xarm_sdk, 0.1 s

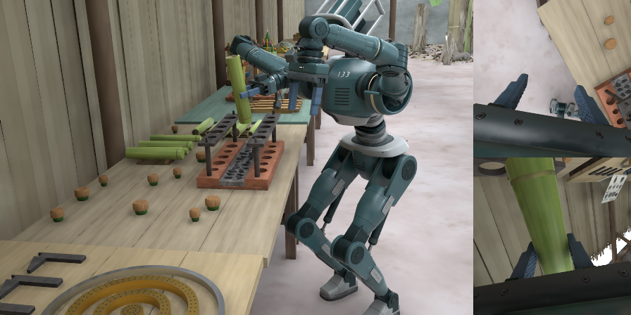R 493 -74 1044, 98 -9 -18, 9 100 0, 47. L 585 378 1075, 18 -1 -98, 3 -100 2, 77. Base. Camera 1429 1380 1350, -51 -81 -30, -84 54 -5
right.set_servo_cartesian([492.7, -73.8, 1044.4, -178.8, 79.9, 176.2])
right.set_gripper_position(362)
left.set_servo_cartesian([585.2, 378.3, 1074.6, 178.9, -10.1, 1.7])
left.set_gripper_position(592)
base.move(0.0, 0.0, 0.0)

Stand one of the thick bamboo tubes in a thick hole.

right.set_servo_cartesian([488.0, -21.5, 1038.7, -178.2, 85.7, 180.0])
right.set_gripper_position(287)
left.set_servo_cartesian([584.9, 378.7, 1074.7, 178.8, -10.1, 1.7])
base.move(0.1, 0.2, 0.0)
